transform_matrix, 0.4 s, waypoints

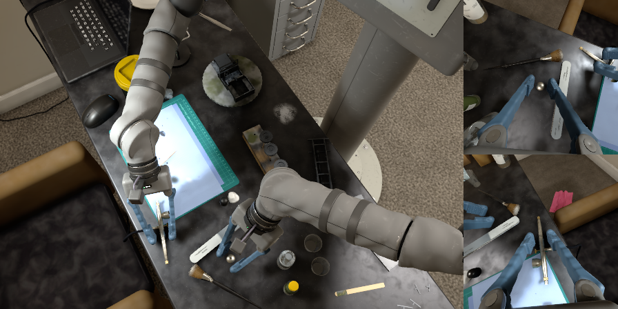R 675 -85 20, 37 57 -73, 84 -54 0, 28. L 602 65 19, 53 -3 -85, -5 -100 0, 30. Camera 701 170 955, -28 -28 -92, -70 71 0
right matrix: 0.398 0.840 0.368 0.675 0.616 -0.542 0.572 -0.085 0.680 -0.001 -0.733 0.020; gripper: 0.028
left matrix: 0.847 -0.051 0.529 0.602 -0.044 -0.999 -0.025 0.065 0.529 -0.002 -0.848 0.019; gripper: 0.030

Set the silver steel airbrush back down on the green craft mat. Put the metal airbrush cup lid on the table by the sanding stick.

right matrix: 0.394 0.840 0.374 0.662 0.610 -0.543 0.577 -0.089 0.687 0.001 -0.726 0.079
left matrix: 0.822 -0.051 0.568 0.589 -0.040 -0.999 -0.033 0.070 0.568 0.004 -0.823 0.080
